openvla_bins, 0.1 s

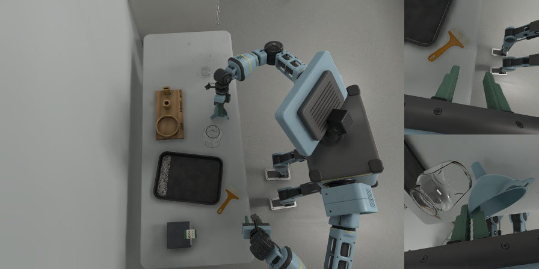R 99 -116 1581, -1 81 58, 33 -55 77, 6. L 222 376 1306, -1 -23 97, 100 0 1, 40. Base. Camera 1562, -1 -35 -94

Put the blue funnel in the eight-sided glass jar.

130 130 118 131 143 130 0 128 128 128 128 128 128 93 128 128 128
